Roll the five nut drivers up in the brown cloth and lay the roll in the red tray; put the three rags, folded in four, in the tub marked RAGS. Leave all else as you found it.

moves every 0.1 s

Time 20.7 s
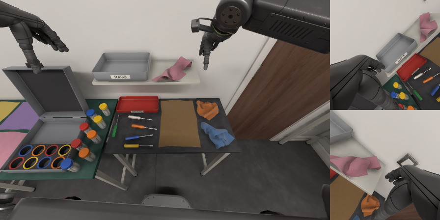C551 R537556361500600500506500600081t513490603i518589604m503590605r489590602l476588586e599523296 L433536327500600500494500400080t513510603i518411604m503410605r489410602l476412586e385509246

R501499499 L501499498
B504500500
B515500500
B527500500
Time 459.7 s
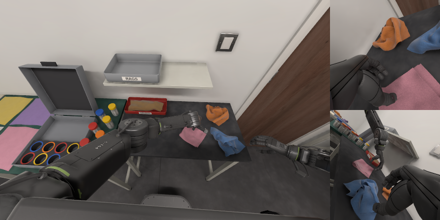C551 R617649317460587530431450552040t513513605i517566605m503566605r489566602l477568592e628566253 L550663356499600499447499415040t512487604i518434605m503435605r490434602l477432592e475591303

hold
hold
L495495483498500502500t500504500i500496500m500496500r500496500l500496500
L490491468495500503500t500503500i500497500m500497500r500497500l500497500
L483492459493500504500t500507500i500493500m500492500r500493500l500495500
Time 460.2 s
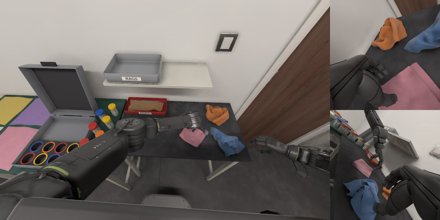C551 R617649316460587530431450552040t513513605i517566605m503566605r489566602l477568592e628566253 L548662352497600497447496415045t512489604i518432605m503432605r490431602l477429592e471592304

L478496458493500504500t500502500i499498500m500498500r500498500l500499500
L476501460494500504500t500506500i499494500m500494500r500494500l500497499
L476504463m500496500l500496499e473507500
L480508469497500502500i500496500r500496500e479506498
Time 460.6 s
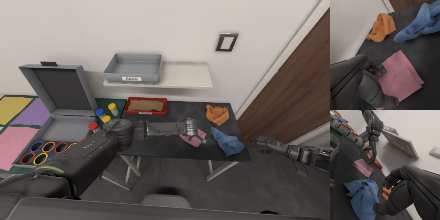C551 R617649317460587530431450552040t513513605i517566605m503566605r489566602l477568592e628566253 L542662339494599491447489416054t512494604i517427605m503427605r490427602l477427592e459595305

L485511476e486507497
L491514485e495507495
L495515492
L497515496
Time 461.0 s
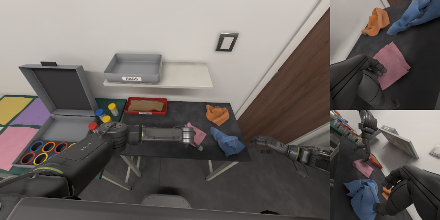C551 R617649317460587530431450552040t513513605i517566605m503566605r489566602l477568592e628566253 L537667332492599489448486416059t512496604i517424605m503425605r490424602l477423591e456598304

L498513498
L498509498
L498505497
L496502494
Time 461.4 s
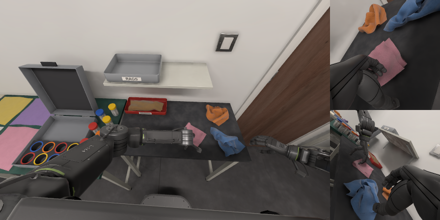C551 R617649317460587530431450552040t513513605i517566605m503566605r489566602l477568592e628566253 L536671331492599488448486416059t512496604i517424605m503425605r490424602l477423591e456599302

L494500491
L492500489
L492499488
L492499488
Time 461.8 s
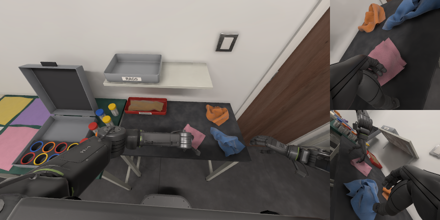C551 R617649317460587530431450552040t513513605i517566605m503566605r489566602l477568592e628566254 L534671328492599489448486416059t512496604i517424605m503424605r490424602l477423591e454600302

L492500488
L494500491
hold
hold
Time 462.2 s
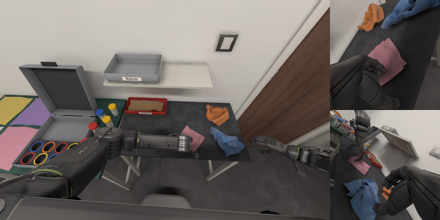C551 R617649317460587530431450552040t513513605i517566605m503566605r489566602l477568592e628566254 L533671325492599489448486416059t512496604i517424605m503424605r490424602l477423591e451601301

hold
hold
hold
L500500500
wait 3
L496501495m500499500
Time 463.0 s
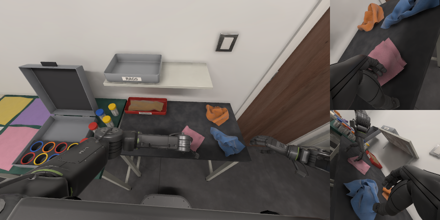C551 R617649317460587530431450552040t513513605i517566605m503566605r489566602l477568592e628566254 L533671325492599489448486416059t512496604i517424605m503425605r490424602l477423591e451601301

L494501491
L491501488i501500500
L491501486500500499500
L490502485503500498500e488503497
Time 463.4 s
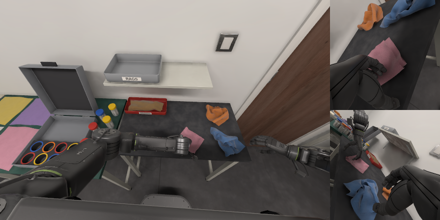C551 R617649317460587530431450552040t513513605i517566605m503566605r489566602l477568592e628566254 L531671322493599489448487416060t512497604i518424605m503424605r490424602l477423591e448602300

L490503484506500496500i500501500
L489505483511500493500
L489506483514500491500m500501501
L489507483516500490500
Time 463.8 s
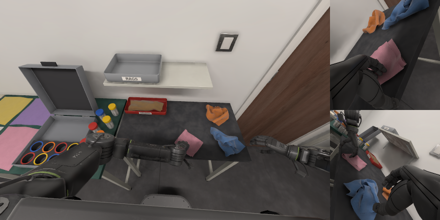C551 R617649317460587530431450552040t513513605i517566605m503566605r489566602l477568592e628566254 L528672318499600499447498415060t512497604i518424605m503423605r490424602l477423591e442606297

L490508484517500489500
L490509485519500488500m500502500
L490509485519500488500e485516474
L491509485519500488500m500503500e489515475
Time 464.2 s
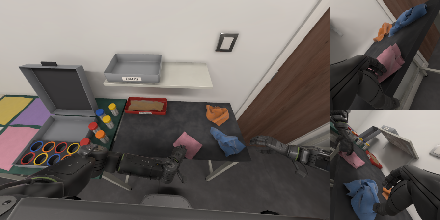C551 R617649317460587530431450552040t513513605i517566605m503566605r489566602l477568592e628566254 L525675313514596523449527418060t512497604i518424605m503423605r490424602l477423591e435612288

L492509486519500488500m500503500e492513476
L492509487519501488500
L492508488519501488500i499501500m500503500
L493508488519500488500
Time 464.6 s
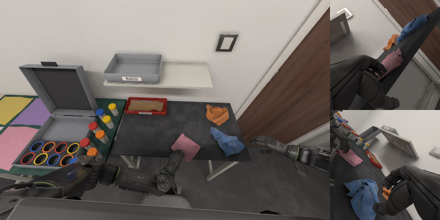C551 R617649317460587530431450552040t513513605i517566605m503566605r489566602l477568592e628566254 L523677310527585545454552428060t512497604i518424605m503424605r490424602l477423591e433616280

L494508489519500487500m500503500
L495508491518500488500i500501501
L496507492516501489500
L497505495511501493500
